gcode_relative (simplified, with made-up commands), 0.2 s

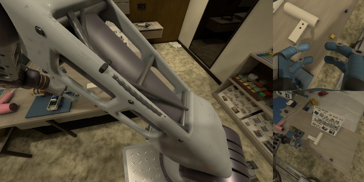R 689 408 136, 30 -49 -82, -85 -53 0, 31, tips 19 -26 131, 18 21 131, -18 21 131, -18 -21 131. Base. Camera 293 175 559, 62 -12 -78, -20 -98 0

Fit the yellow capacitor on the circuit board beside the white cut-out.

G91 G1 X-4.6 Y-24.7 Z-0.1 A6.0 B3.4 C-7.2 S27.3
M100 (thumb) 0.0 0.8 -1.5
M100 (index) 0.0 -0.1 -1.0
M100 (ring) 0.0 0.6 -1.0
